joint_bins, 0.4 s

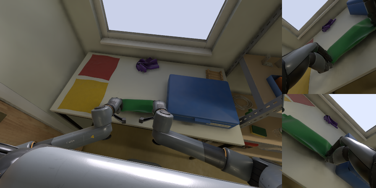R joints 19 35 -73 112 -15 -73 82, 436 -19 835, 10 0 -99, 99 7 10, 0, tips 16 40 125, 24 51 125, 6 52 125, -13 48 121. L joints -8 55 -48 125 -15 -57 73, 412 192 837, 9 1 -100, -100 -1 -9, 0, tips 16 -40 123, 24 -54 124, 6 -51 124, -13 -47 121. Torso joints 735. Base. Head 10 56. Camera 120 12 1477, 55 10 -83, 17 -99 0

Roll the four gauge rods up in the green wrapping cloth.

126 128 126 123 123 134 130 1 128 128 128 128 128 128 128 128 128 128 128 128 125 124 127 122 119 131 132 0 128 128 128 128 128 128 128 128 128 128 128 128 128 128 128 128 128 128
